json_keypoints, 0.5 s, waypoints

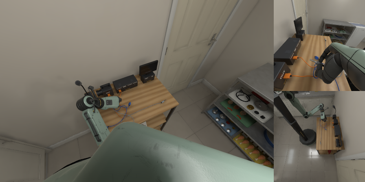R 355 -413 1001, 24 -38 -89, -90 -44 -5, 0, tips 23 44 128, 24 70 131, 8 54 76, -14 51 68. Base. Head -71 53. Camera 54 -70 1694, 20 -57 -80, -95 -32 0
{"arm": {"points": [326.3, -366.8, 1108.3, 363.7, -408.1, 1001.6, 345.8, -416.9, 1000.6], "thumb": [22.7, 44.1, 128.0], "index": [24.4, 69.6, 130.5], "middle": [8.4, 54.0, 76.2], "ring": [-13.6, 51.4, 67.7]}, "base": [0.0, 0.0, 0.000], "head": [-1.240, 0.925]}

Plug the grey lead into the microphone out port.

{"arm": {"points": [502.9, -327.7, 1032.9, 535.2, -349.7, 919.0, 520.1, -362.8, 919.0], "thumb": [25.3, 60.0, 119.7], "index": [27.6, 54.6, 121.5], "middle": [8.4, 54.1, 76.2], "ring": [-13.5, 50.6, 68.2]}}
